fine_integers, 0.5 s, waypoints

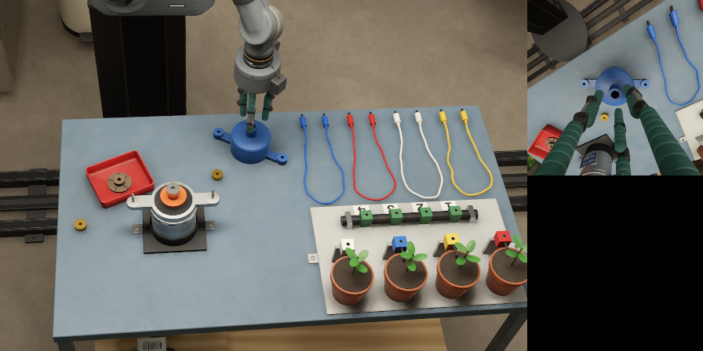R 404 275 116, 0 0 -100, -25 97 0, 44. Camera 1650 99 1634, -58 10 -81, 7 99 7
40366,27534,11630,-4000,31112,59,4444

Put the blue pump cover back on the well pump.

40497,27446,7517,-3838,31137,67,4444
